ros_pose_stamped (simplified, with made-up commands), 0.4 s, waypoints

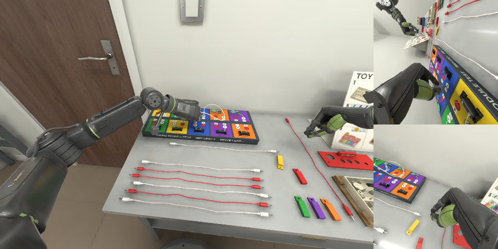R 470 -363 136, 1 36 -93, 100 -3 0, 0, tips 14 37 123, 19 49 125, 6 44 68, -10 41 61, -22 40 55. L 579 21 72, 61 -21 -76, 21 97 -10, 0, tips 14 -38 125, 16 -59 126, 7 -44 64, -10 -42 57, -22 -41 52. Base. Head 6 42. Camera 105 7 467, 74 7 -67, 10 -100 0
right_pose: {position: {x: 0.4700, y: -0.3627, z: 0.1357}, orientation: {x: -0.706, y: -0.684, z: -0.133, w: 0.128}}
right_gripper: {position: 0.0000}
right_thumb: {thumb_x: 0.0142, thumb_y: 0.0375, thumb_z: 0.1233}
right_index: {index_x: 0.0185, index_y: 0.0486, index_z: 0.1248}
right_middle: {middle_x: 0.0065, middle_y: 0.0436, middle_z: 0.0684}
right_ring: {ring_x: -0.0103, ring_y: 0.0408, ring_z: 0.0606}
right_little: {little_x: -0.0218, little_y: 0.0400, little_z: 0.0550}
left_pose: {position: {x: 0.5794, y: 0.0215, z: 0.0716}, orientation: {x: 0.080, y: 0.935, z: -0.083, w: 0.334}}
left_gripper: {position: 0.0000}
left_thumb: {thumb_x: 0.0141, thumb_y: -0.0379, thumb_z: 0.1251}
left_index: {index_x: 0.0159, index_y: -0.0585, index_z: 0.1259}
left_middle: {middle_x: 0.0067, middle_y: -0.0443, middle_z: 0.0643}
left_ring: {ring_x: -0.0103, ring_y: -0.0423, ring_z: 0.0567}
left_little: {little_x: -0.0216, little_y: -0.0413, little_z: 0.0515}
base: {forward: 0.0000, left: 0.0000, turn_left: 0.000}
head: {pan: 0.100, tilt: 0.733}

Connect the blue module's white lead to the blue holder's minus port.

right_pose: {position: {x: 0.4703, y: -0.3631, z: 0.1359}, orientation: {x: -0.706, y: -0.684, z: -0.133, w: 0.128}}
right_thumb: {thumb_x: 0.0147, thumb_y: 0.0400, thumb_z: 0.1222}
right_index: {index_x: 0.0183, index_y: 0.0512, index_z: 0.1246}
right_middle: {middle_x: 0.0065, middle_y: 0.0437, middle_z: 0.0688}
right_ring: {ring_x: -0.0105, ring_y: 0.0410, ring_z: 0.0605}
right_little: {little_x: -0.0205, little_y: 0.0401, little_z: 0.0556}
left_pose: {position: {x: 0.5794, y: 0.0215, z: 0.0676}, orientation: {x: 0.080, y: 0.935, z: -0.085, w: 0.336}}
left_thumb: {thumb_x: 0.0160, thumb_y: -0.0487, thumb_z: 0.1220}
left_index: {index_x: 0.0178, index_y: -0.0494, index_z: 0.1230}
left_middle: {middle_x: 0.0066, middle_y: -0.0443, middle_z: 0.0645}
left_ring: {ring_x: -0.0105, ring_y: -0.0426, ring_z: 0.0566}
left_little: {little_x: -0.0213, little_y: -0.0408, little_z: 0.0521}
base: {forward: 0.0003, left: 0.0006, turn_left: 0.000}
